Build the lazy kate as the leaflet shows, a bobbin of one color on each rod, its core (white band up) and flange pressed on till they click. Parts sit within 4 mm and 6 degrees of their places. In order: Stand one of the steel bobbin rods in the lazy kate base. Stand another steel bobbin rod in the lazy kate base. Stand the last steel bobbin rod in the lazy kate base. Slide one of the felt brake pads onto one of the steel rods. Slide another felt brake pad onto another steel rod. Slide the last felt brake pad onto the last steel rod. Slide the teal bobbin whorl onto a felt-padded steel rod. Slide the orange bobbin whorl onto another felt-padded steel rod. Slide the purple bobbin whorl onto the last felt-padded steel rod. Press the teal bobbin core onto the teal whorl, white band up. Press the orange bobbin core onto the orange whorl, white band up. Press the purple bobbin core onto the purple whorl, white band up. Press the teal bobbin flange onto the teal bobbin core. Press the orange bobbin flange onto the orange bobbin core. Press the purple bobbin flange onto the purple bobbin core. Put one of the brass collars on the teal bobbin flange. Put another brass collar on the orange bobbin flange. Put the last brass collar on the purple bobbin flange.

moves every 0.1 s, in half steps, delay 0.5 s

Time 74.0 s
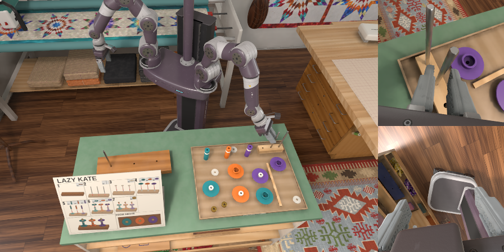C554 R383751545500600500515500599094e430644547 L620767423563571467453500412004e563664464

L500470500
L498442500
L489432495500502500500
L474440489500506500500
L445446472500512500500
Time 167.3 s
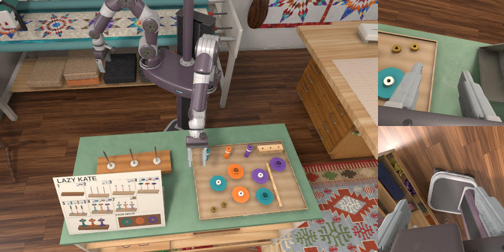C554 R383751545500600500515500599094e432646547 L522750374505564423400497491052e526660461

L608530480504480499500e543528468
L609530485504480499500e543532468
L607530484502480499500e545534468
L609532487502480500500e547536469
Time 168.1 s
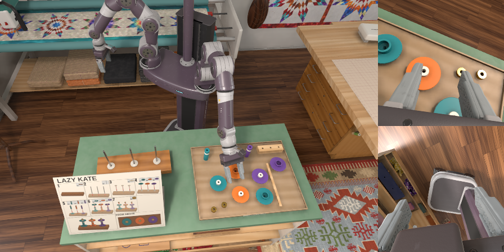C554 R383751545500600500515500599094e432646547 L567763363525569432407499464052e543671446

L554514497502490500500
L529506501500494498500
hold
hold
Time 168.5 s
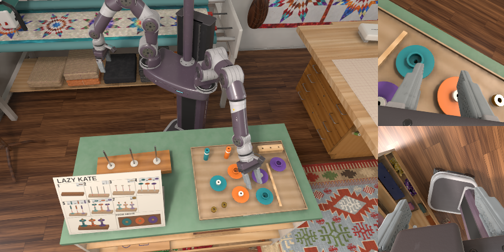C554 R383751545500600500515500599094e432646547 L588770360534570437412499452049e553679441

hold
hold
hold
hold
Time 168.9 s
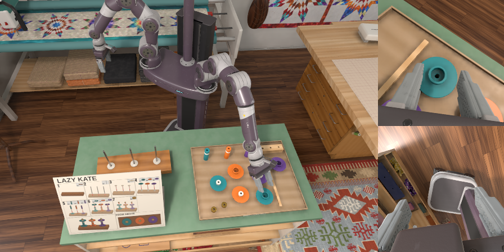C554 R383751545500600500515500599094e432646547 L598773360538571440415500447049e557682438

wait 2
L504514491
L511530480
L514538479
L513532483
L507528489
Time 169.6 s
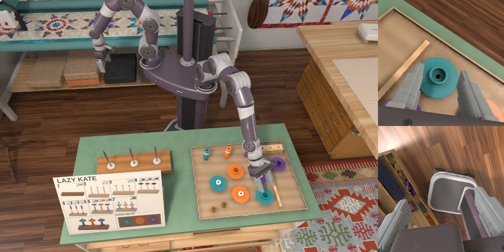C554 R383751545500600500515500599094e432646547 L598773360538571440416500446049e557681438

L503522495
L500520498
L502520499
hold
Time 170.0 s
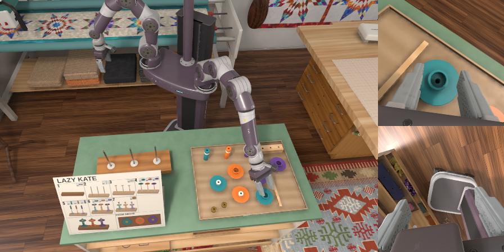C554 R383751545500600500515500599094e432646547 L600779356538571441416500446049e559689435

L500504502
hold
L500498502500500500460
L500496500500500500460
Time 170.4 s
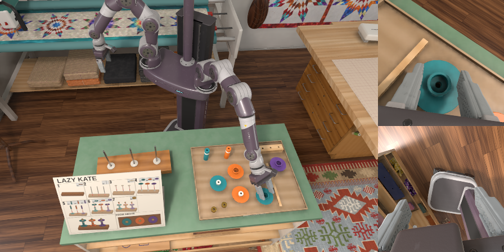C554 R383751545500600500515500599094e432646547 L601784355538571441416500446049e560694433

L500498502500500500462
hold
hold
hold
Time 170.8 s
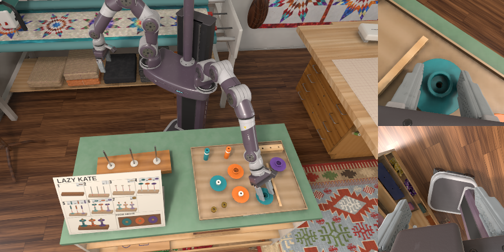C554 R383751545500600500515500599094e432646547 L601786354538571440416500446049e560695433

L495466503
L487434503500502500500
L463414507500506500500
L437414513500508500500
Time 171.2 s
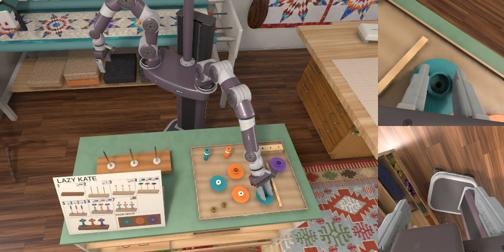C554 R383751545500600500515500599094e432646547 L601786354538571440416500446034e560695433

L414422515500510500500
L400436518500512500500
L392448518500514500500
L390458519502516500500
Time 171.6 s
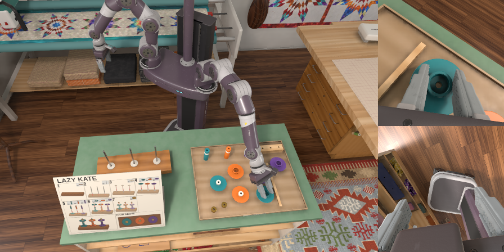C554 R383751545500600500515500599094e432646547 L598775355537571440415500448034e557685435

L386466518501516502500
L384470518501516502500
L383474520500516500500
L382476519500516500500
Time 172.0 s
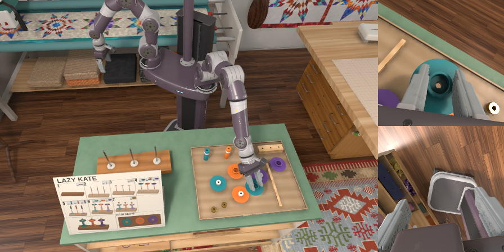C554 R383751545500600500515500599094e432646547 L575760358531570436410500456034e547671441

L382478519500516500500
L383476520500516502500
L383478522500516502500
L381478521502516500500
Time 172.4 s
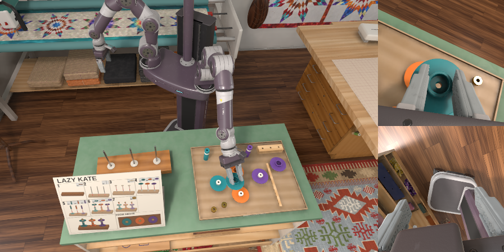C554 R383751545500600500515500599094e432646547 L554755361525570434406500465034e536663446

L381476521502516500500
L383476522500516502500
L383478522500516502500
L382478524500516500500
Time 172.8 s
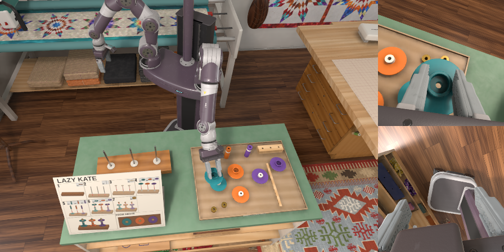C554 R383751545500600500515500599094e432646547 L527750366517570431403500477034e525658451

L382478524500516500500
L384476524500516502500
L384478524500516502500
L384476524500516502500
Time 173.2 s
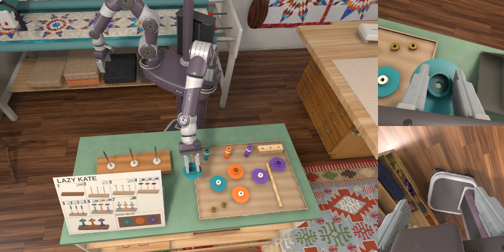C554 R383751545500600500515500599094e432646547 L505747369510571430401500486034e515655455

L384478526500516500500
L386476527500516500500
L386476527500516502500
L386478527500516502500
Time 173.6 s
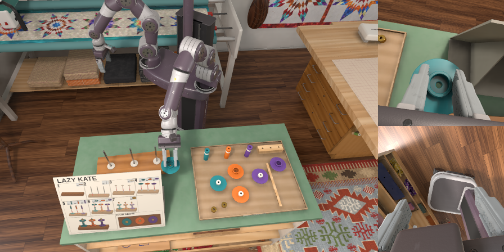C554 R383752545500600500515500599094e432646547 L481742374502571429400500497034e506654459

L386480527500516502500
L386480527500516502500
L388482527500516502500
L388486527500516502500
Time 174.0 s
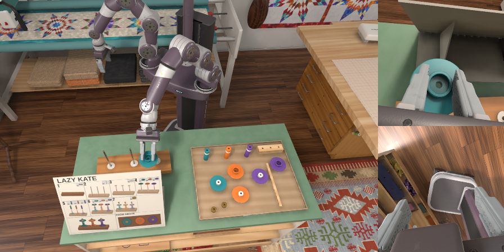C554 R383752545500600500515500599094e432646547 L456738379495571430400501508034e496656462

L393492524498514501500
L403500523498514501500
L430512515500510502500
L461518509500506502500
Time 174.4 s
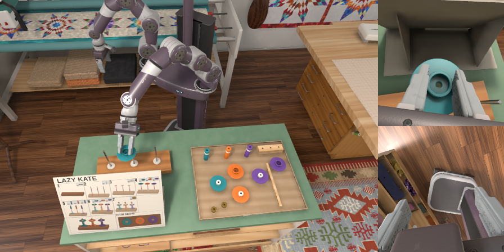C554 R383752545500600500515500599094e432646547 L428734386486571431402500520034e486661464

L484512504
hold
L502498500
hold
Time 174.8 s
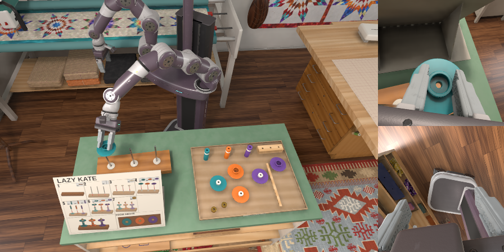C554 R382752545500600500515500599094e432646547 L411735390481571432404501527034e477670465

hold
hold
hold
L506496500
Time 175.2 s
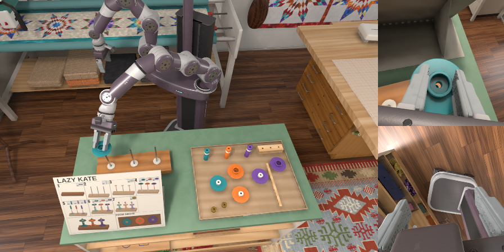C554 R383752545500600500515500599094e432646547 L409737390480571432404500528034e475672465

L508496500
L506498500
hold
hold
hold
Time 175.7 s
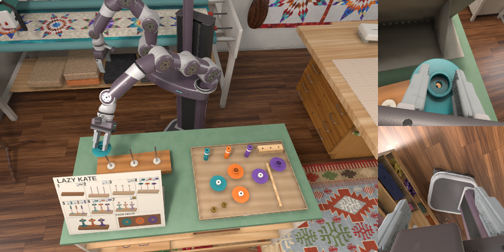C554 R383752545500600500515500599094e432646547 L409737390480571432404500528034e475672465

L503498503
L505500503
L505504503
L504506501
L502508500
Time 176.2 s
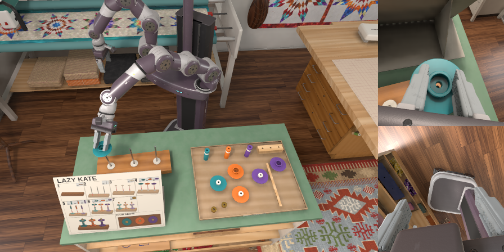C554 R383752545500600500515500599094e432646547 L409737390480571432404500528034e475671464

L502508500
L504508501
L504506501
hold
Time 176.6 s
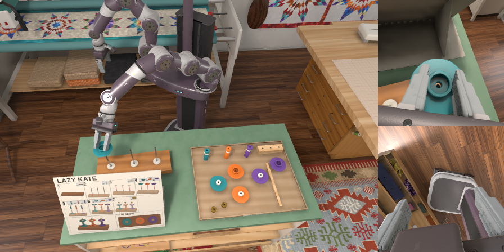C554 R383752545500600500515500599094e432646547 L409738390480571432404500528034e475671465

L502500500
hold
hold
L504522501
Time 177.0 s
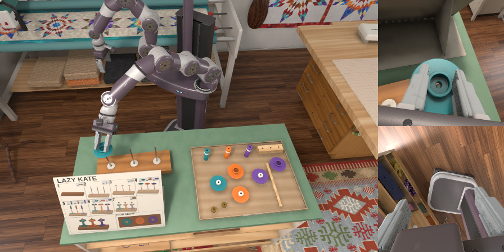C554 R383752545500600500515500599094e432646547 L409740390480571432404500528034e475672464

L504550501
L504570501
L502576500
L502578500
L502578500
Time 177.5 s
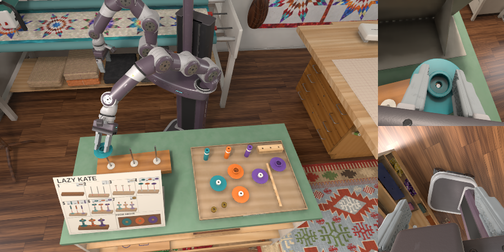C554 R383752545500600500515500599094e432646547 L409741390480571432404500528034e474673464

L504572501
L504564501
L504546501
L504530501
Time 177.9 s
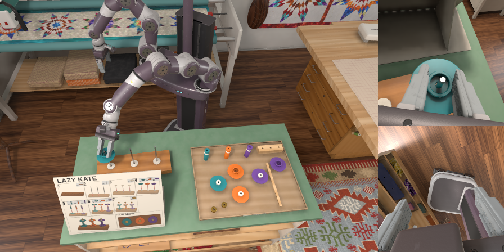C554 R383752545500600500515500599094e432646547 L409756390480571432404500528034e471681462

L502520500
L502518500
L502510500
hold
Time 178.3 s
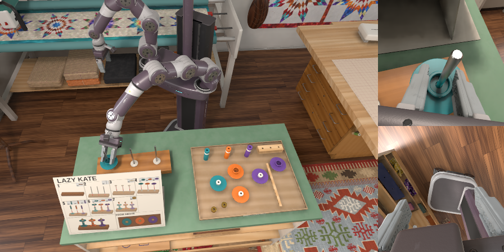C554 R383752545500600500515500599094e432646547 L409771390480571432404500528034e468690460

hold
L504500501500500500515
hold
hold
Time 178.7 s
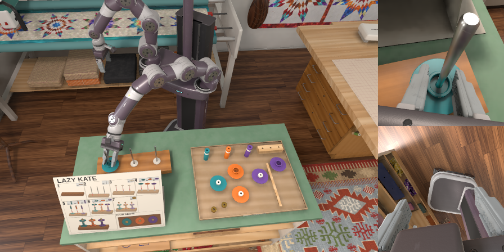C554 R383752545500600500515500599094e432646547 L409776390480571432404500528034e467693459

hold
L502482500
L502458500
L502432500
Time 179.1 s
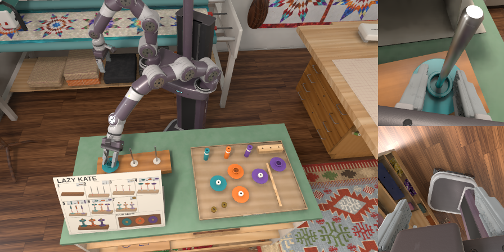C554 R383752545500600500515500599094e432646547 L409776390480571432404500528049e467693459

L504414501
L504402501
L504398501
L502398499
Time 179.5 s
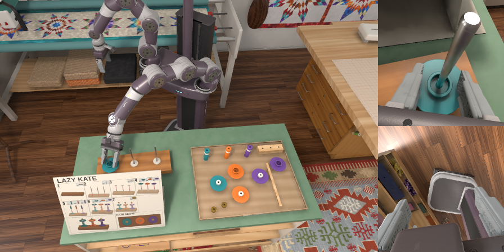C554 R383752545500600500515500599094e432646547 L409771390480571432404500528049e468690460

L502398499
L502402500500500500500
L504408501
L504424501
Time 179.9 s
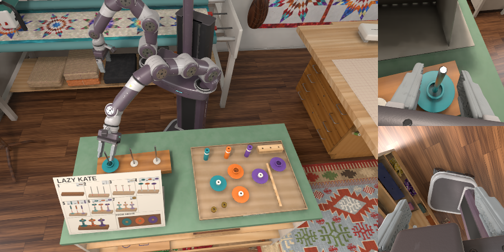C554 R383752545500600500515500599094e432646547 L409754390480570432404500529049e472678462

L502442500
L502464500
L502484500
hold
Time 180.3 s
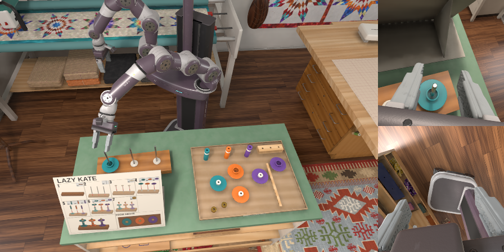C554 R383752545500600500515500599094e432646547 L409731390480571432404500529049e476670465

hold
hold
L536508495500492500500
L570518491500482500500
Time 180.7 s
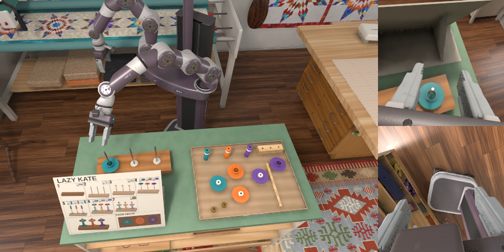C554 R383752545500600500515500599094e432646547 L409725390480571432404500529049e477668466

L598524490500476500500
L610528489500472500500
L616530489500468500500
L618532489502466500500
L618532491502468499500
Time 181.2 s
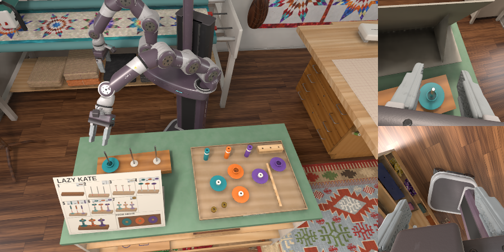C554 R383752545500600500515500599094e432646547 L414727389483571432403500525049e480665466

L620532491500468498500
L619532493500466500500
L619534495500466500500
L618534497500466498500
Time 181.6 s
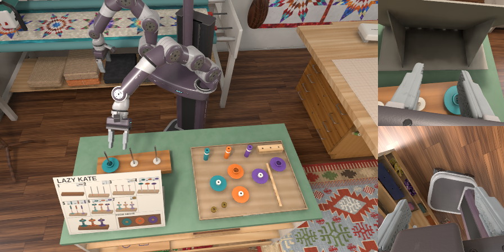C554 R383752545500600500515500599094e432646547 L436733387496570429400500505049e487660466

L618532497500466498500
L620532498500466498500
L620534500500466500500
L617534501500466500500
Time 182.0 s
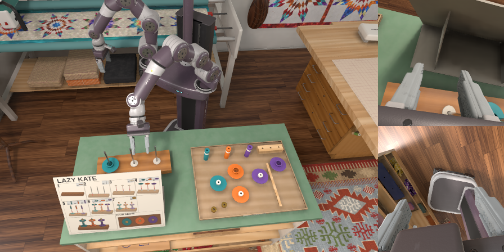C554 R383752545500600500515500599094e432646547 L460740385512571430402499482049e494657464

L617534503500466498500
L616534505500466498500
L618534507500466500500
L618532507500466500500
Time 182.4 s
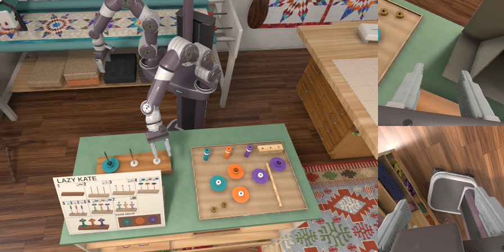C554 R383752545500600500515500599094e432646547 L485747384529571435409500459049e499657460

L618532507500466500500
L617534511500466498500
L615534511500466498500
L614536513500464500500
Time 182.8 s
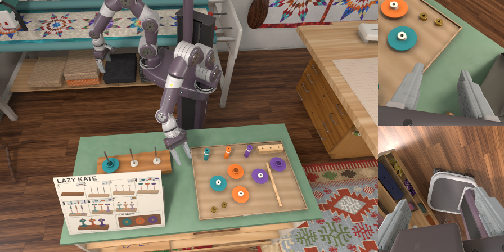C554 R383752545500600500515500599094e432646547 L509755385543571444421500439049e506660454

L612534514500464500500
L608532515500466498500
L599530515500470498500
L581524513498476500500
